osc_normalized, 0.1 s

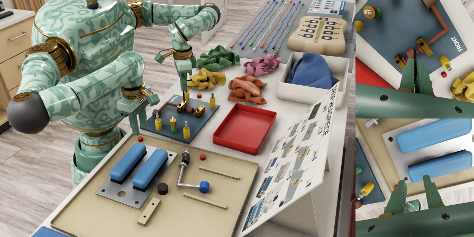R 382 -215 131, 1 1 -100, -6 -100 -1, 30. L 403 63 131, -1 1 -100, -56 82 2, 4. Base. Camera 881 -894 737, -39 72 -57, 90 44 -6

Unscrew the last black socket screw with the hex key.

[0.000, 0.000, 0.000, 0.000, 0.000, 0.000, 0.45, 0.021, -0.004, 0.006, -0.004, 0.008, -0.290, 1.00, 0.000, 0.000, 0.000]
